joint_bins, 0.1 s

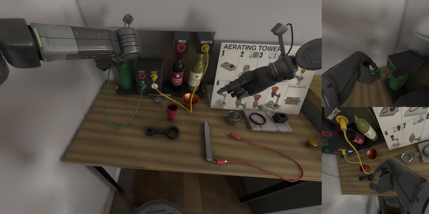R joints 132 80 -121 110 -60 60 -96, 434 -265 1050, -7 91 -42, 63 -28 -72, 17, tips 15 24 125, 15 70 125, 6 43 74, -10 41 66, -22 39 60. L joints 117 12 -117 77 -115 91 -27, 656 135 1049, 58 0 -82, -17 -98 -12, 4, tips 15 -33 124, 16 -60 126, 7 -45 64, -10 -42 56, -22 -42 51. Torso joints 262. Base. Head -7 44. Camera 107 -12 1350, 67 -8 -74, -12 -99 1

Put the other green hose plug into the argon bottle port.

128 128 128 128 128 128 128 45 128 128 128 128 128 128 128 128 128 128 128 128 128 128 128 127 124 128 120 130 129 124 0 128 128 128 128 128 128 128 128 128 128 128 128 128 128 128 128 128 128 128 128 128
